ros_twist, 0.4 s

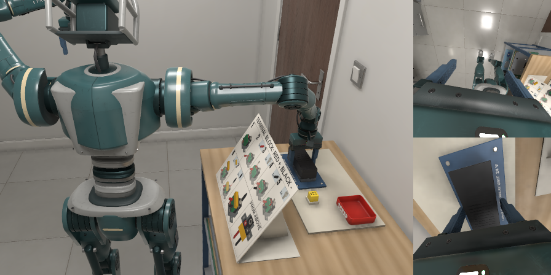R 213 -655 54, 0 0 -100, -15 99 0, 77. L 376 179 433, 0 0 -100, 0 -100 0, 110. Base. Camera -951 -313 887, 85 2 -53, 2 -100 0

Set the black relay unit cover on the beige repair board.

right_twist: {linear: {x: -0.001, y: 0.000, z: -0.001}, angular: {x: 0.01, y: -0.02, z: 0.00}}
right_gripper: {position: 0.039}
left_twist: {linear: {x: 0.000, y: 0.000, z: 0.000}, angular: {x: 0.00, y: 0.00, z: 0.00}}
left_gripper: {position: 0.110}
cmd_vel: {linear: {x: 0.000, y: 0.000}, angular: {z: 0.000}}
